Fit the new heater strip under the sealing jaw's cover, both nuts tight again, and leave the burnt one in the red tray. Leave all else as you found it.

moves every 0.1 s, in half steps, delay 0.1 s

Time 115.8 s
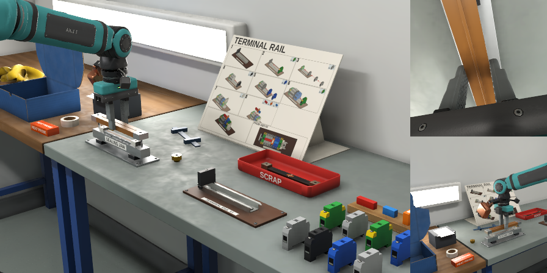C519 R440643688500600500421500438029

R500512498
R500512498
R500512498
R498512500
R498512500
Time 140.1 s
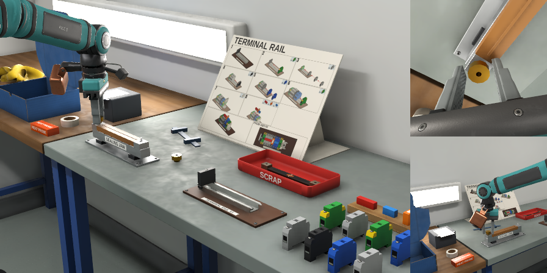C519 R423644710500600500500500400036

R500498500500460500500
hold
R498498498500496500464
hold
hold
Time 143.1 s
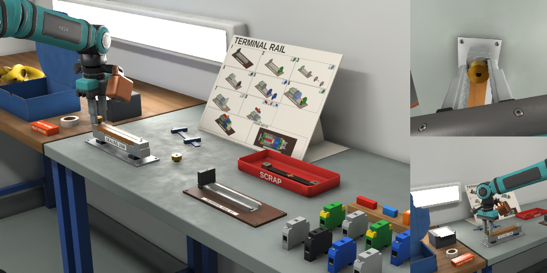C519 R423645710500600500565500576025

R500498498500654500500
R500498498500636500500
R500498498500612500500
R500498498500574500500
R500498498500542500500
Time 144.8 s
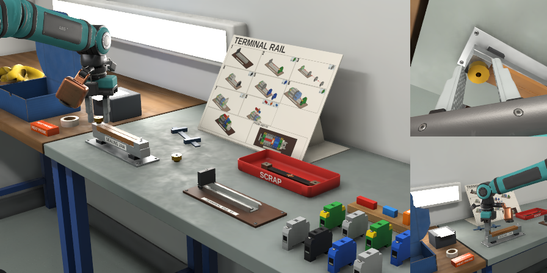C519 R423645710500600500599500484036

R500496498500356500500
R500496498500350500500
R498498498502346498500
R498498498502346498500
R498498498502346500500
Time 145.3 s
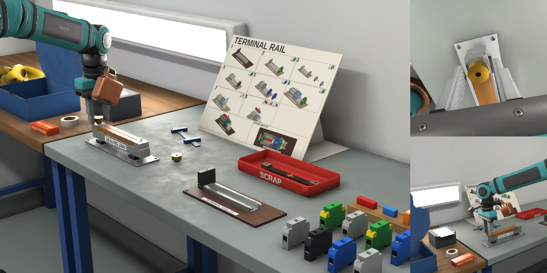C519 R424645710499600500573501568036

R500498498500346500500
R500498498500346500500
R500496498502346500500
R500496498502346500500
R500496498502346500500
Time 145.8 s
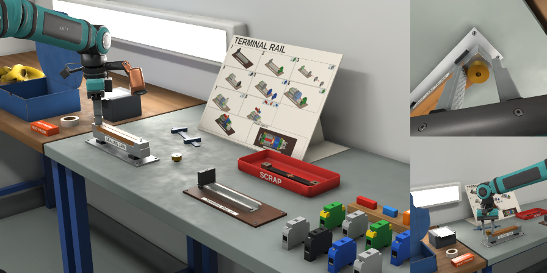C519 R423645710500600500478500597036

R500498498502346500500
R498498498502346500500
R498498498500346500500
R500498498500346500500
R500498500500346500500
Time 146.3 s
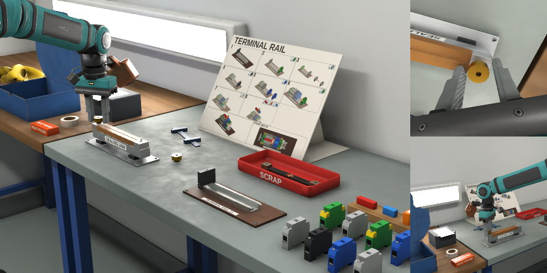C519 R423645710500600500404500529036

R500498500502346500500
R500496498502346500500
R500496498500346500500
R500496498500346500500
R500498500500346500500
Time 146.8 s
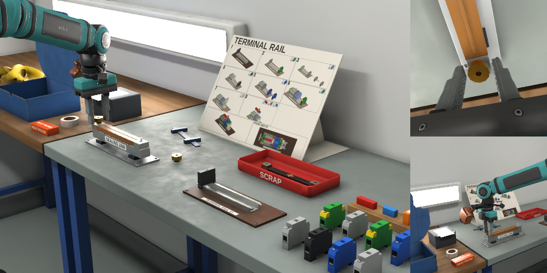C519 R423644710500600500427500432036

R500498498500348500500
R500498498500364500500
R498498498500388500500
R498498498498426500500
R498498498498460500500
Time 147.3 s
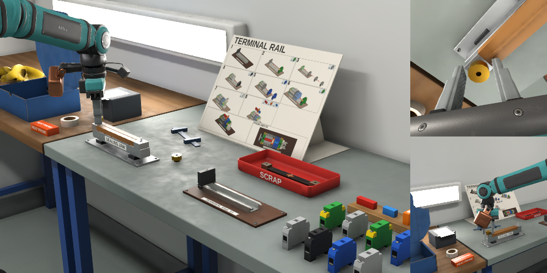C519 R424644710500600501515501401036

hold
R500498500500494500464
hold
hold
hold
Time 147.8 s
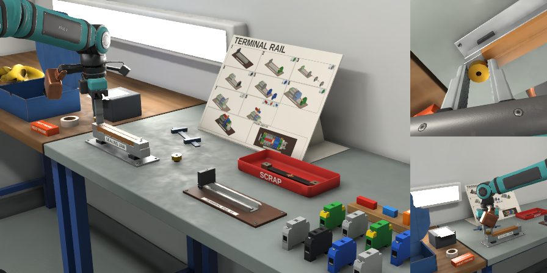C519 R423644710500600500533500405025

R500498500500504500500
R500498500500538500500
R500498500500584500500
R500498500500624500500
R500498500500644500500
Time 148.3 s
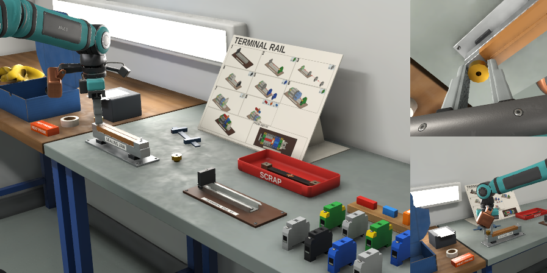C519 R423644710500600500510500400025

R500498500500652500500
R500498498500654500500
R500498498500656500500
R500498498500656500500
R500498498500656500500
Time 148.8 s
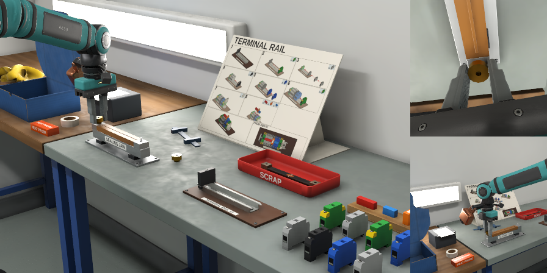C519 R423644710500600500420500440025

R500498498500654500500
R500498498500654500500
R500498498500654500500
R500498498500654500500
R498498498500654500500
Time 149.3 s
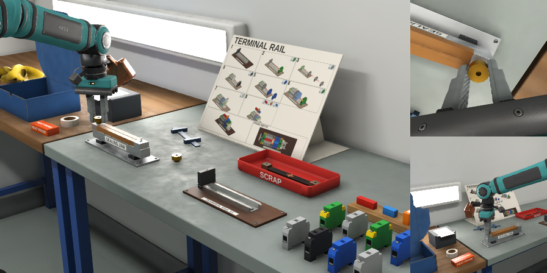C519 R424645710500600500408500539025

R498498498500654500500
R498498498500654500500
R498498498500654500500
R500498498500654500500
R500498498500654500500
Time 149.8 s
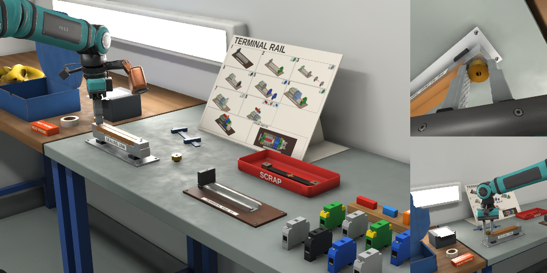C519 R424645710500600500488500599025

R500498500500654500500
R498498500500654500500
R498498500500654500500
R498498500500654500500
R498498500500654500500
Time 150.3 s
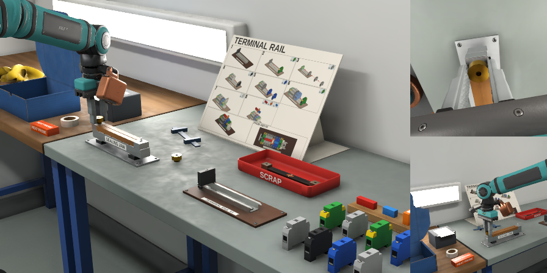C519 R424645710500600500580500560025

R500498500500636500500
R500498500500612500500
R500498500500574500500
R500498500500542500500
hold
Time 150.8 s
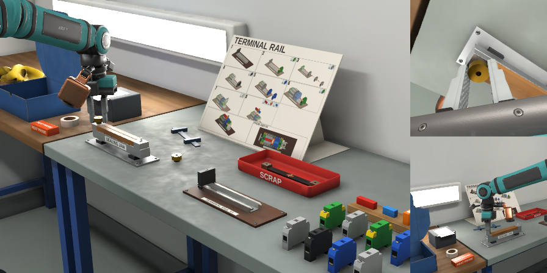C519 R423645710500600500599500485025

hold
hold
hold
R500498498500500500500
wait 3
R500498498500500500511
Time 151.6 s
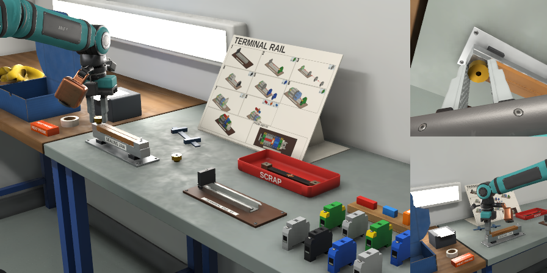C519 R423645710500600500598500480025

hold
hold
R498498500500472500500
R498498500500430500500
R498498500500390500500
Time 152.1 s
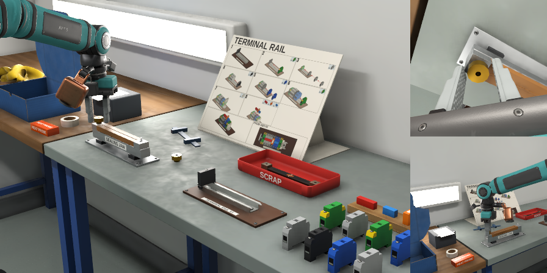C519 R424645710500600500599500486036

R500498498500366500500
R500496498500354500500
R500496498500348500500
R500496498500346500500
R498498498502346500500
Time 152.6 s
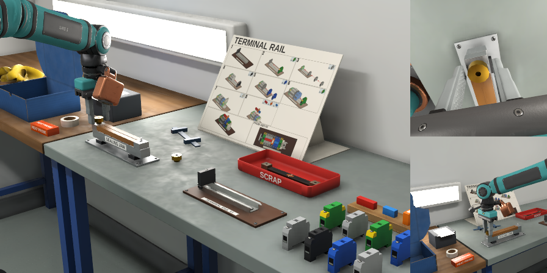C519 R424645710500600500572500570036

R498498498502346500500
R498498498502346500500
R500498498500346498500
R500498500500346498500
R500496500500346500500
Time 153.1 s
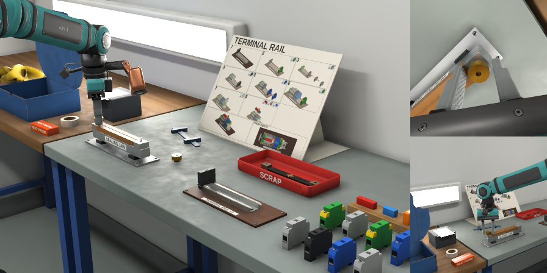C519 R423645710500600500475500597036

R500496498502346500500
R500496498502346500500
R500498498502346500500
R500498498500346500500
R500498498500346500500
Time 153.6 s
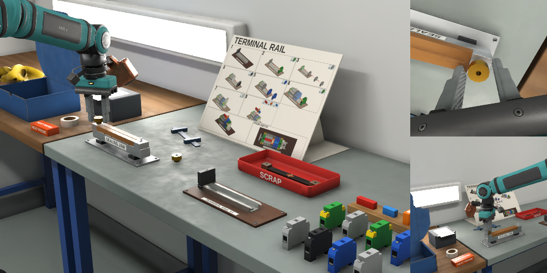C519 R424644710500600500404500527036

R500498498500346500500
R498496498500346500500
R498498498500368500500
R498498498500410502500
R500498498
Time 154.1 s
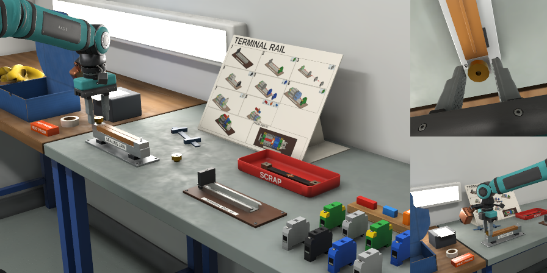C519 R423644710501600500425501434036

hold
R500498500500496500500
hold
R500498498500500500464
hold
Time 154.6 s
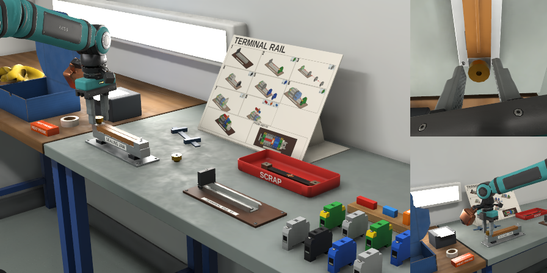C519 R423645710500600500434500425035

R500496498
hold
R500496498500522500500
R500498498500566500500
R500498498500608500500
R500498498500636500500
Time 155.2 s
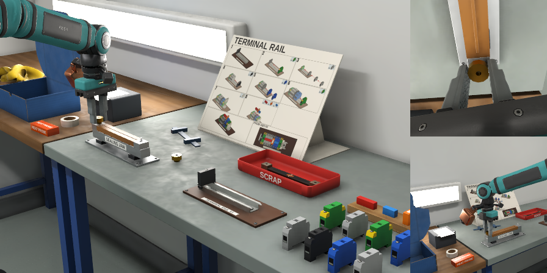C519 R423645710500600500427500432025

R500498498500648500500
R500498498500652500500
R500498498500654500500
R500498498500654500500
R500498498500654500500
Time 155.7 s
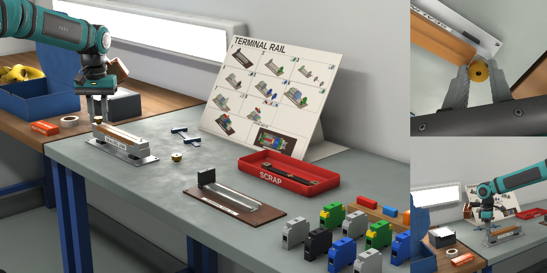C519 R424645710500600500402500522025

R500498498500654500500
R500498498500654500500
R498498498500654500500
R498498498500654500500
R498498498500654500500
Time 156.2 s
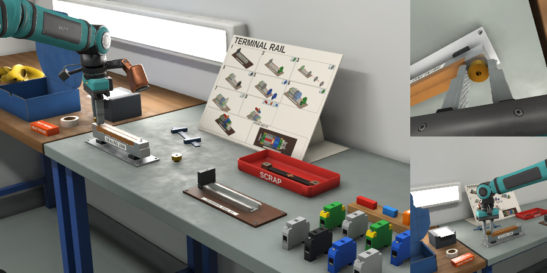C519 R424645710500600500470500595025

R498498500500654500500
R498498500500652500500
R498498500500636500500
R500498500500604500500
R500498500500574500500
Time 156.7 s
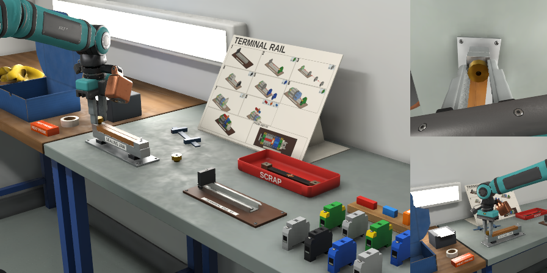C519 R424645710500600500566500575025

R500498500500554500500
R498498500500546500500
R498498500500544500500
R498498500502538500500
R500498500502528500500
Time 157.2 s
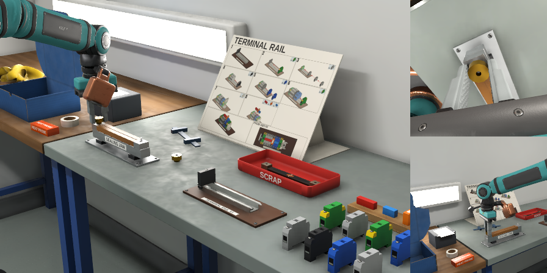C519 R423645710500600500591500542025

hold
hold
R500498498500504500500
hold
hold
R500498498500502500515
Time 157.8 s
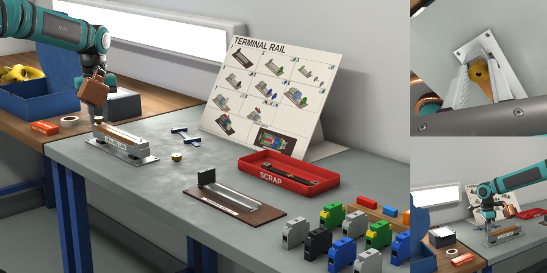C519 R423645710500600500595500532025

hold
hold
hold
R500488498500492500500
R502470496500474500500
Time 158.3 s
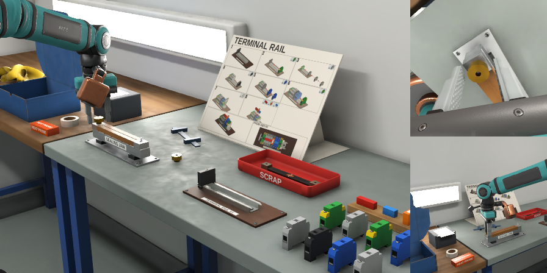C519 R424645710500600500595500531040

R517456485500448500500
R542454465500420500500
R568462443500400500500
R589478426500390500500
R601488417500386500500
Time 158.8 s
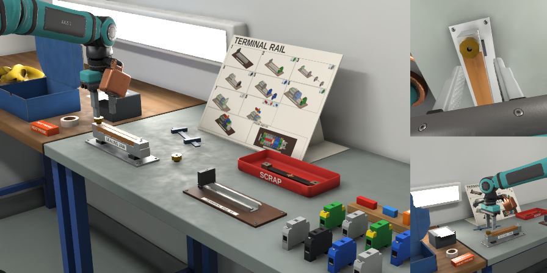C519 R430638705500600500573500569040

R606496412500384500500
R608498410500384498500
R610498410500384498500
R610498408500384498500
R610498408500384498500
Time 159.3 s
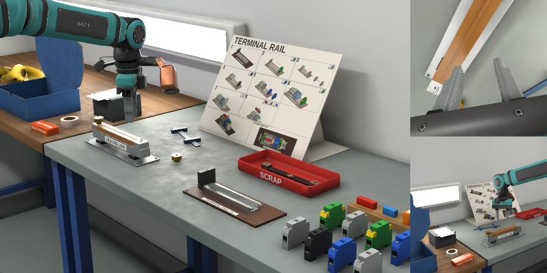C519 R451637688499600500503500600040

R610498408500384498500
R610498410502384498500
R602506415500384498505
R589524426500384498500
R566540443500392498508
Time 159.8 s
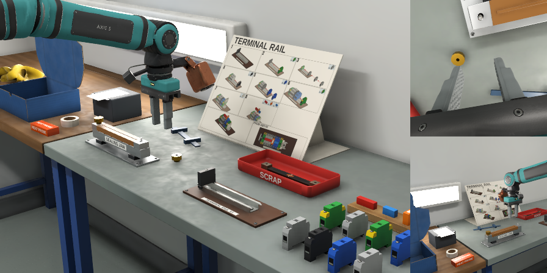C519 R473638671500600500431499573045

R540550465500412500500
R519544483500438500500
R504528494
hold
R498502498
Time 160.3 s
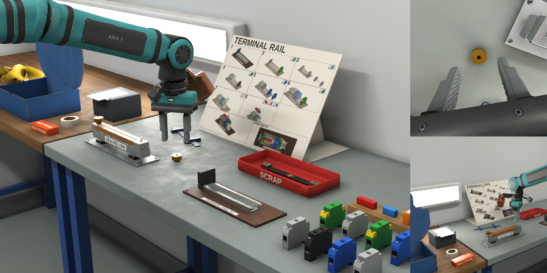C519 R480646666499600500405499531050

hold
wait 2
R498506498500510500496
R498520500500520500491
R498540500500532498500
R498556500500538498500
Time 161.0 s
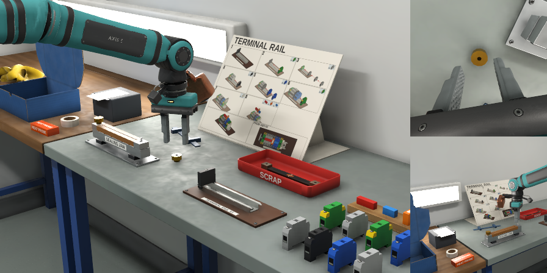C519 R480647666500600500406500534041

R498560500500532498500
R498552498500520500500
R498534498
R498516498
hold
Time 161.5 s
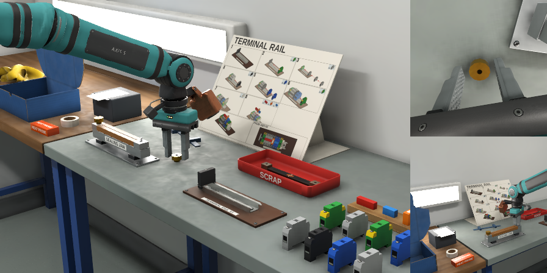C519 R480658666500600500414500551041

R498500500500500500460
R498498500
hold
hold
hold
